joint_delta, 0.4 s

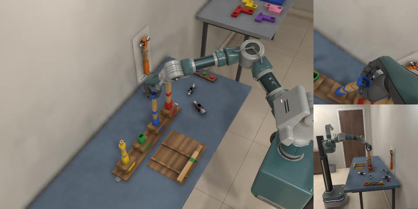R joints 113 36 -116 84 -102 56 -125, 684 -140 282, 2 -1 -100, 100 -1 2, 21, tips 15 29 124, 24 64 125, 7 64 125, -10 43 56, -22 42 51. Torso joints 619. Base. Camera 95 647 1304, 39 -54 -74, -83 -55 -4

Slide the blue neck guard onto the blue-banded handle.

R491501496504487492511485t501517495i499491497m500493497r500500500l501500501 B500500500
